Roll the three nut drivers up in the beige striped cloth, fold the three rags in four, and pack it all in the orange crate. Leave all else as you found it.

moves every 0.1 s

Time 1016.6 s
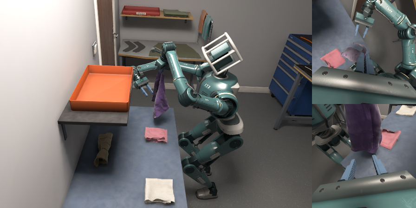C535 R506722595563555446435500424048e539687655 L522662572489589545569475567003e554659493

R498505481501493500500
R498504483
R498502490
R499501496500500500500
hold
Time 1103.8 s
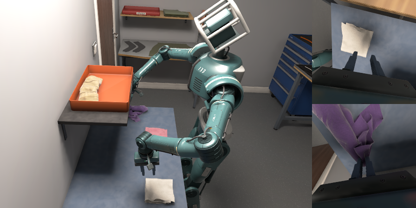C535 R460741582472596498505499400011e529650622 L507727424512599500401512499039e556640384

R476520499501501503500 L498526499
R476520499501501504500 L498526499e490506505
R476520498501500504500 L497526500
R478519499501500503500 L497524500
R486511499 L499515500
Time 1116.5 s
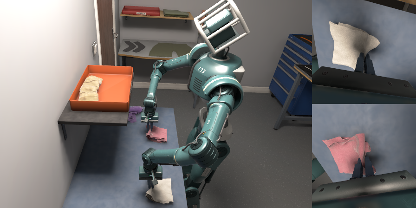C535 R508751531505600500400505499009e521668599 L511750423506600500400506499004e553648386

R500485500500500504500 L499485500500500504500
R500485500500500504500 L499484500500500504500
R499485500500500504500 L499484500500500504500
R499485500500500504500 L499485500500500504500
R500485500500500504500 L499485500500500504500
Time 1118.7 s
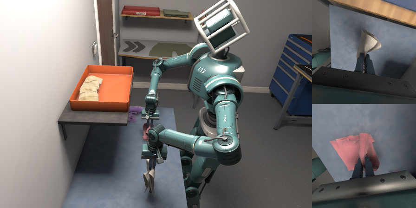C535 R508746531502600500400502499008e521666601 L510712423495600500400495499004e570637379

R501512500500500497500 L500457502
R501512500500500496500 L500457502
R500512500500500497500 L500457503
R500512500500500497500 L500457504500500500500
R501512500500500496500 L500457505500500502500
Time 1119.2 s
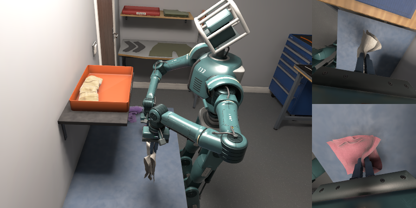C535 R508753531509600500400509499008e521669599 L511688424494600499400494498004e573634378

R501511500500500497500 L499457505500500503500
R502511500500500497500 L499457506500500504500
R502511500500500497517 L499457508500500504500e496491501
R499507500500500498500 L499457509500500503500e492489502
R497503500500500499531 L499458510500500503500e489488503
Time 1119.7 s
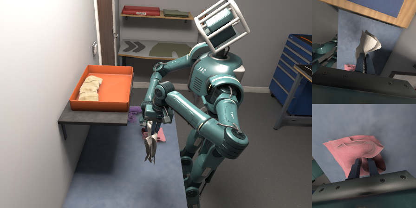C535 R509758531514599500401514499027e522671596 L511664428487599499401487499004e572629379

R496501500 L498458511500500503500e486489503
R495498500500500500532 L498457512500499504500
R496497500 L498459514500499504500
R497496500 L497460515500500504500
R499492500 L496461517500500504500
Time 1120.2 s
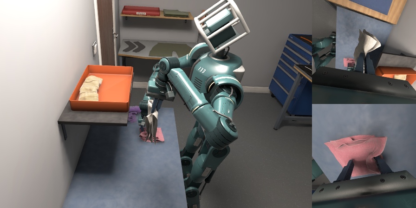C535 R507756531514599500401514499064e521671596 L510640436479598499402479498004e562622382

R501488500 L496461519500500503500
R501486501 L495462522500500503500e479475514
R501486500 L494463524500500504500e486468515
R502485500 L493465526500500504500e490464517
R503486500 L491468528500500504500e493462519
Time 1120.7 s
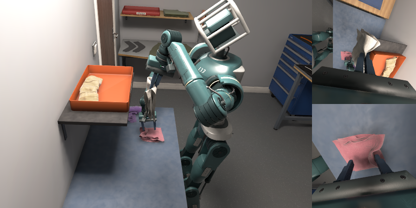C535 R508748531514599500401514499064e520668598 L507620449473596499404473498004e552606390

R502486500 L488471530500500504500e494463522
R502487500 L486474532500500504500e492467524
R502492500 L484479534500500505500e487473526
L482483536500500505500e483479528
L479488537500500504500e482483529
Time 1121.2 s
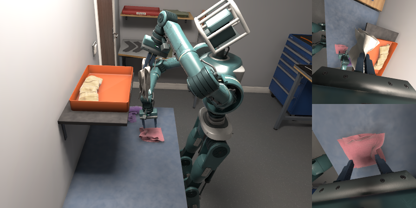C535 R508744531514599500401514499064e520665600 L498608468465594499406465498004e546589404

L478493535501501504500e483486528
L487497521
L496499506500500501500
L500500499
R500500500
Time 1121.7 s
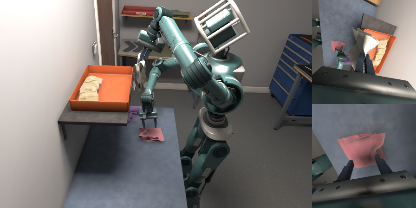C535 R508744531514599500401514499064e520665599 L494606475463593499407463498004e541585412

hold
hold
hold
hold
hold
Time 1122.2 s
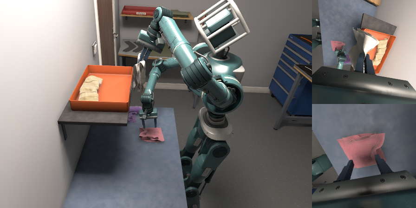C535 R508744531514599500401514499064e520665600 L494607475463593499407463499004e541585412

hold
hold
hold
hold
hold
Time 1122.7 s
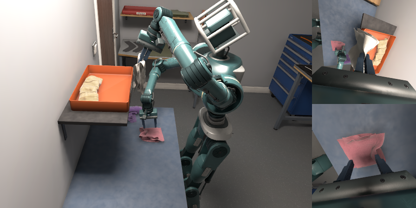C535 R508744531514599500401514499064e520665600 L494607475463593499407463499004e541585412

hold
hold
hold
hold
hold
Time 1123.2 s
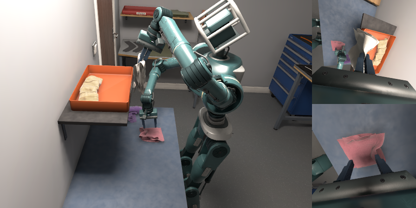C535 R508744531514599500401514499064e520665600 L494607475463593499407463499004e541585412

hold
hold
hold
hold
hold
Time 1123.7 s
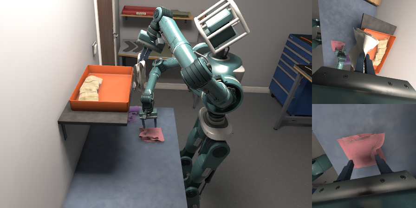C535 R508744531514599500401514499064e520665600 L494607475463593499407463499004e541585412

hold
hold
hold
hold
hold
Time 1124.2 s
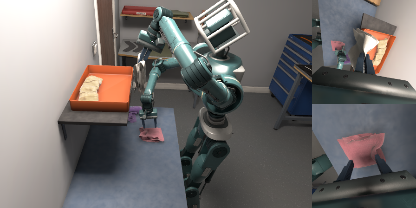C535 R508744531514599500401514499064e520665600 L494607475463593499407463499004e541585412

hold
hold
hold
L498500500
L487503502500500499500
L475507503500500497500
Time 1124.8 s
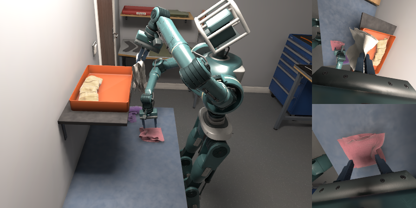C535 R508744531514599500401514499064e520665600 L490607476464593499407464498004e540586413

L470511504500500496500
L471513504500500497500
L475517503500500497500
L478521502500500497500
L480524502500500497500
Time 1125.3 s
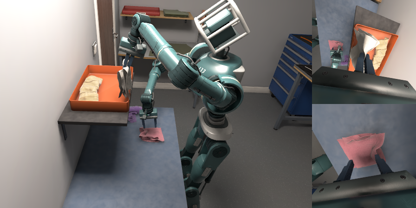C535 R508744531514599500401514499064e520665600 L475617478471596499404471498004e532590419

L484526502500500497500
L488529501500500497500
L490529500500500496500
L488522499500500496500
L485516500500500496500
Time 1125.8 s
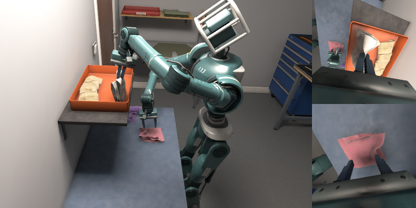C535 R508744531514599500401514499064e520665600 L468631478478598499402478498004e526596421

L485513500500500496500
L485513500500500496500e493504510
L485513499500500496500
L486513499500500496500
L487514500500500496500
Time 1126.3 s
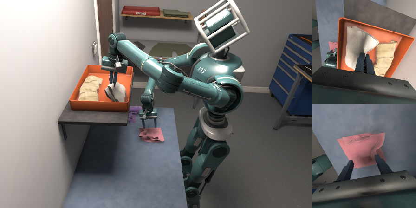C535 R508744531514599500401514499064e520665600 L460637478486599500401486498004e521600427

L487515500500500496500
L487516500500500495500
L487516499500500496500
L488516499500500496500
L489516500500500496500
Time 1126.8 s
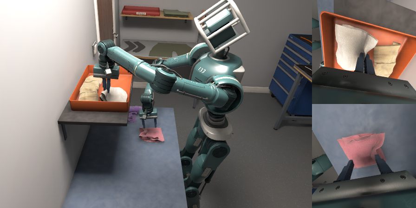C535 R508744531514599500401514499064e520665600 L453647478495600500400495498004e516605434

L489517500500500496500
L490516500500500496500
L494510500
hold
hold
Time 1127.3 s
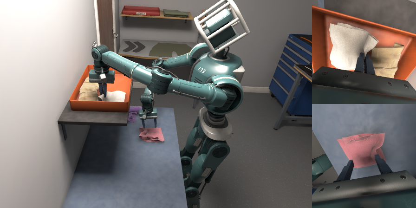C535 R508744531514599500401514499064e520665600 L449652478500600500400500498004e513609440

hold
L502502500
L504505500500500499526
hold
L499501499500500500540
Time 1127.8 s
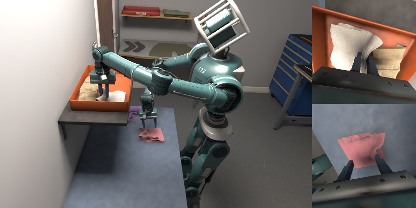C535 R508744531514599500401514499064e520665600 L450654478500600500400500498021e513610438

L496499500500500500533
L495496500
L496488500500500502500
L498481500500500504500
L501479500500500505500
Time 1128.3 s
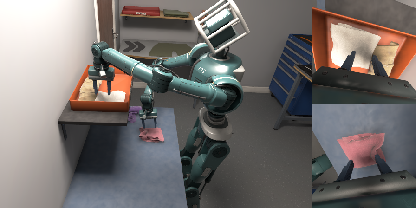C535 R508744531514599500401514499064e520665600 L448648478497600500400497498049e513608440

L502480500500500505500
L503480500500500505500
L505480500500500504500
L507480500500500504500
L508481501499500505500
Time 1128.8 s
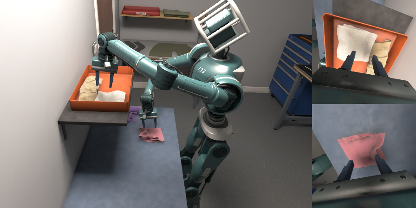C535 R508744531514599500401514499064e520665600 L451637478488599500401488498049e517602436

L509482500500500505500
L509484500500500504500
L506490500
hold
hold
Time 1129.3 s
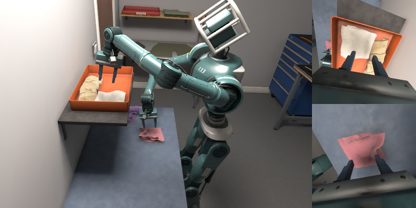C535 R508744531514599500401514499064e520665600 L454631478483598499402483498049e520598432

hold
R494504502500497501500 L500500500
R488509504500494501500
R486511504500493501500
R488512503500493501500
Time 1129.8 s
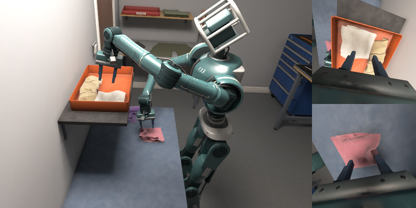C535 R504747532513599501401513492064e519666598 L454631478483599499401483498049e519598433

R489513503500493501500
R490514503500494502500
R493515502
R495516502500499500500
R496516501
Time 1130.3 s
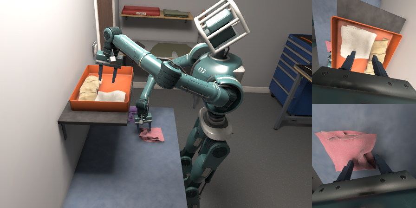C535 R499756534511599502402511483064e520668595 L454631478483599499401483498049e519598433

R497515501
R499510500
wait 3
R500501500
R500502500
hold
hold
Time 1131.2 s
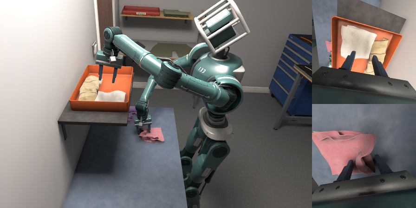C535 R499759534511599502402511483063e520671594 L454631478483599499401483498049e519598433

hold
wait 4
R500502500500500500494
R501502501500500499500
R503502501500500498491
R505502501
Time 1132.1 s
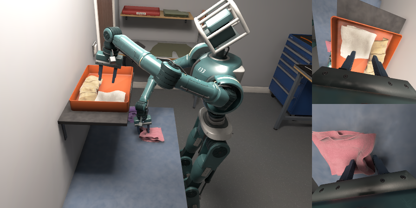C535 R499760534511599502402511483053e520671594 L454631478483599499401483498049e519598433

R506502501500500498494
R506502501500500497500
R506502501501500497492
R506502501501500497500
R506502501500500497495
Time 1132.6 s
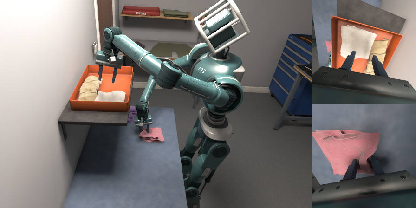C535 R501760534513599502402514483036e520671594 L454631478483599499401483498049e519598433

R505502501500500496500
R505501501501500496493
R506502501501500496500
R505502501500500496495
R506502501501500496500
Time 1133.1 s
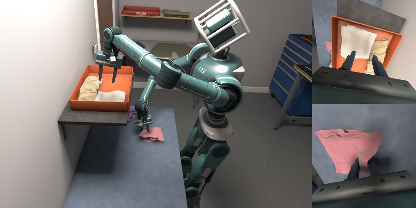C535 R502759534519598503403519483025e520671593 L454631478483599499401483498049e519598433

R506502501501500495494
R506502501501500495500
R505501501501500495494
R505501501
R504501500500500499493
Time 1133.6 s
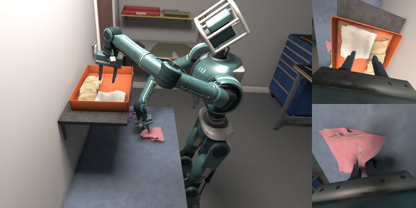C535 R504759535525597504405526483012e520671592 L454631478483599499401483498049e519598433

R503501500500500500493
R500501501500500500494
R500501501500500500494
R500501500500500500495
hold
hold
R500502500
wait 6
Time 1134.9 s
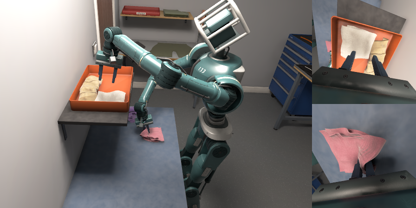C535 R505760535525597505405526483010e520672592 L454631478483599499401483498049e519598433

R501496500499501502500
R502491500499501503500
R501489500499501504500
R501488501499501504500
R502488500499501504500
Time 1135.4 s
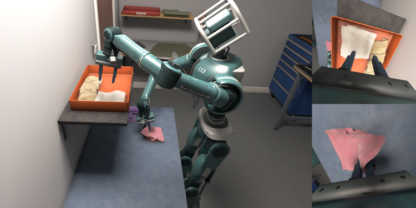C535 R506754535519598502403519485010e521669596 L454631478483599499401483498049e519598433

R502488500499501505500
R502489500499500504500
R502489500499500504500
R502488500499501504500
R501488500499501504500
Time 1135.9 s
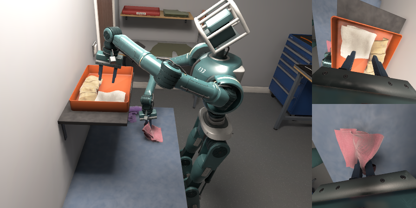C535 R507748535510599500402510486010e521666601 L454631478483599499401483498049e519598433

R501489500499501504500
R502490500500501504500
R502493500
R500498500500500501500
hold
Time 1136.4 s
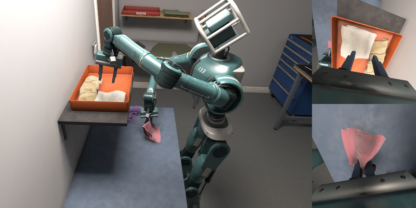C535 R507744535505600500401505487010e521664604 L454631478483599499401483498049e519598433

R500500500
hold
R501497500 L502500499
R501480501 L510497493500501500500
R501461502 L520494487500502500500
R502454502 L525494484500502500500
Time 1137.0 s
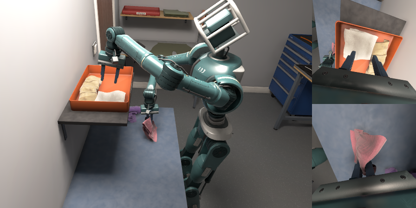C535 R507738535505600500401505487010e521660606 L457630476483599499401483500049e522597427

R503454502 L525495484500502500497e516495475
R502453502 L524496485500502500500
R502453502 L525498485500502499500
R503454502 L526499485500502499500
R503454502 L526500485499502500500
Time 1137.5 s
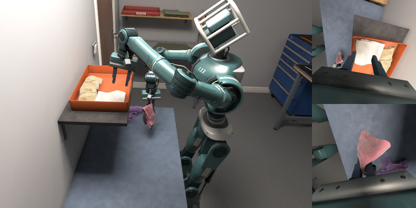C535 R509709537505600500401505487010e519648610 L473628466483598500402483504046e531597413

R502453502500500501500e498474505 L526500485499503500500
R501453502499501503500 L526501485500503499497
R500454501499502505500 L525503485500502499500
R501454500499502505500 L525504486500502499500
R501454500499502505500 L525505486500502499500
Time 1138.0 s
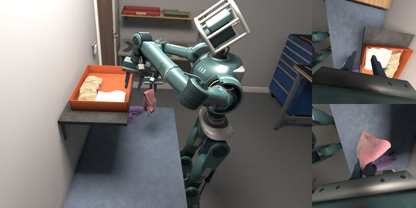C535 R509683537498600498401498489010e519635613 L487629458482598500402483509043e540600402

R500453500499502505500 L526506486499502500500
R499453500499501505500 L526507487499502500500
R499453499499501506500 L525508487500502499497
R499454499499502506500 L525509487500502499500e520509484
R499454498499502505500e505467497 L525510487500502500500e521509485
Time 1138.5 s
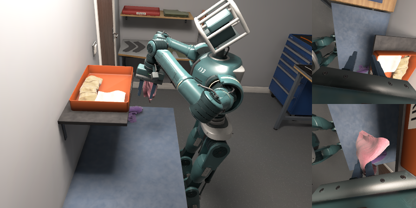C535 R509657537487599496401487493009e520621612 L501634450482598499402483513040e550605392

R498454498499502505500e509460498 L525511487500502500500
R497453497499502506500e511461497 L523510488499503499500
R496454496499502506500e513462496 L513506493
R494454496498501506500e513466494
R491454495498501505500e514467493 L500500501
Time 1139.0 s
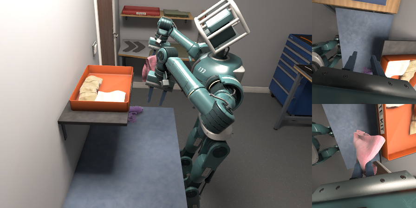C535 R507631535476597494403476496009e526600610 L510638445483598499403483516040e558610386

R489455493499502505500e514468490
R486456491499502506500e510473486
R480459489499502506500e510474484
R470470488499502506500e505480482
R462480488498502506500
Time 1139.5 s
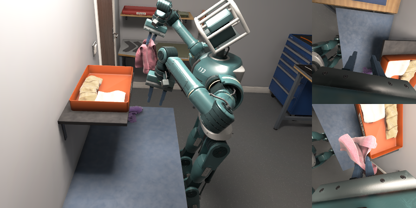C535 R496608530466594493406466500009e531585601 L510638445483599499403483516040e557609386

R463494492499501503500
R468506497500500499500
R472513499500500497500
R475516500500500497500 L500500500
R478520500500499497500
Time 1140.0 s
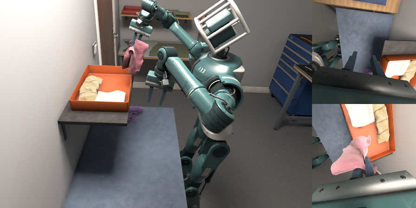C535 R479611528468594493405468502009e525589595 L510638445483599499403483516040e558609386

R481524500500499497500
R484526500500500496500
R488528500500500496500
R491529499500500497500
R493529500500500497500
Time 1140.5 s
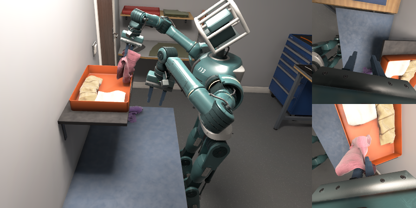C535 R471626528474596493403474501009e520596594 L510638445483599499403483516040e558609386

R491522500500500496500
R487515500500499496500
R486512500500499496500
R486513500500500496500
R487513500500500496500
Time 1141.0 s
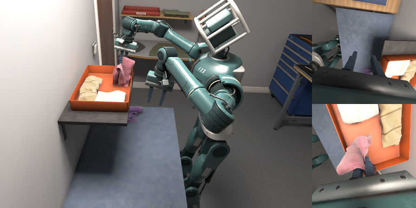C535 R464636528482598493402482500009e516602591 L510638445483599499403483516040e558609386

R487513500500500496500
R487513499500500495500
R487514499500500495500
R488514499500499496500
R489515500500499496500
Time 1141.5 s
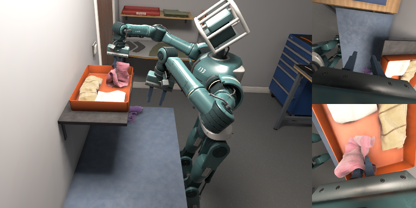C535 R457643528491599493400491499009e512606585 L510638445483599499403483516040e558609386

R489515500500500496500
R489515500500500496500
R489515500500500496500
R490515500500500496500
R494509500
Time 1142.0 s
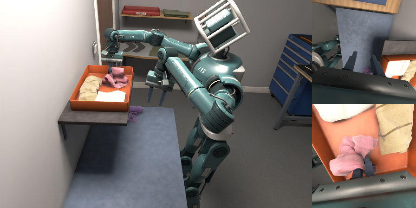C535 R452652528500600492400500499009e510611578 L510638445483599499403483516040e558609386

hold
hold
hold
hold
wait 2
R499499500
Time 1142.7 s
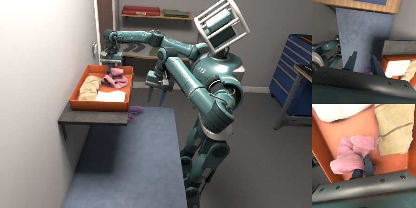C535 R451652528500600492400500499009e509612577 L510638445483599499403483516040e558609386

hold
hold
hold
hold
R508484500500500503500
R515468500500500506500
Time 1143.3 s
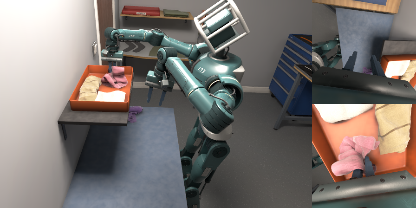C535 R453647528497600493400496499009e510610579 L510638445483599499403483516040e558609386

R518461501500500507500e511475516
R518462500500500507500
R517462500500501507500
R518462500500501507500
R520463501500500507500
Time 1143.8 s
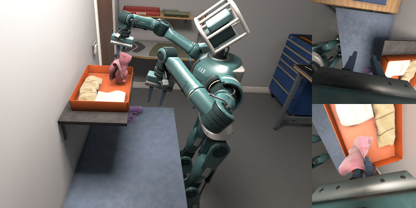C535 R463626528482598493402482500009e517598586 L510638445483599499403483516040e558609386

R521465500500500507500
R524467500500501507500
R527470500500501507500
R532477501500500507500
R536485501500500506500
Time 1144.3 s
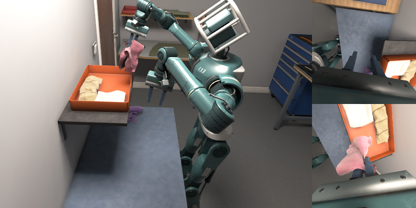C535 R478610528468594493405468501009e524589593 L510638445483599499403483516040e558609386

R541496501500500502500
R543507501500500497500
R540519502500500494500e506502515
R536528502500499493500e504505515
R530535502500499494500
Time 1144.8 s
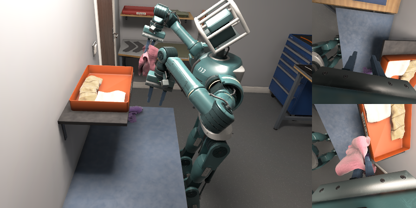C535 R500619529473596493404473501009e529588602 L510638445483599499403483516040e558609386

R524540502500500494500
R518543502500500494500
R515544502500500494500
R512544502500499494500
R510545501500499495500
